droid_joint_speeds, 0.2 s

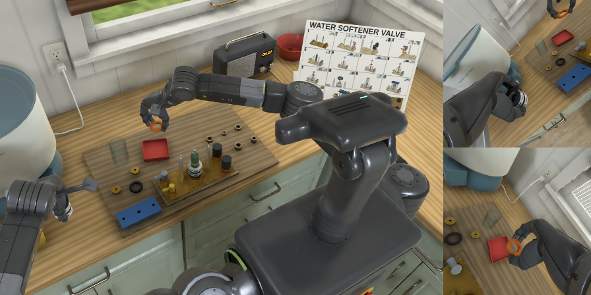R joints 85 6 -80 63 -118 64 -147, 604 69 156, -2 -1 -100, 89 46 -2, 35, tips 15 22 124, 24 72 126, 6 72 125, -10 43 56, -22 42 51. L joints 123 89 -116 119 -101 62 -155, 411 389 198, 0 -1 -100, -99 14 0, 34, tips 15 -22 124, 24 -71 125, 6 -72 125, -10 -43 56, -22 -42 51. Torso joints 357. Base. Camera -178 337 994, 55 -36 -75, -50 -87 5

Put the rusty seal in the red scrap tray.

[-0.27, -0.21, -0.14, -0.49, -0.12, -0.39, -0.13, 0.79, 0.000, 0.000, 0.000, 0.000, 0.000, 0.000, 0.000, 0.000, 0.000, 0.000, 0.000, 0.000, 0.000, 0.000, 0.000, 0.00, 0.00, 0.00, 0.00, 0.00, 0.00, 0.00, 0.79, 0.000, 0.000, 0.000, 0.000, 0.000, 0.000, 0.000, 0.000, 0.000, 0.000, 0.000, 0.000, 0.000, 0.000, 0.000, 0.000, 0.000, 0.000, 0.00]
